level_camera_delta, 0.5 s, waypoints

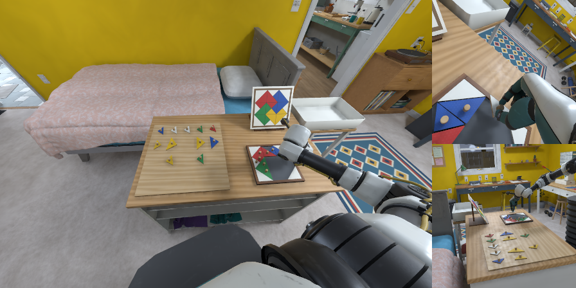R 402 576 428, -4 100 7, 97 2 24, 2, tips 15 34 124, 16 57 126, 7 44 72, -10 40 64, -21 40 58. Base. Camera 636, 2 76 65, 100 -2 0

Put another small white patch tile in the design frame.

R501521499500500501498t501503500i500497499m500500500r500500500l500500500 B500500500
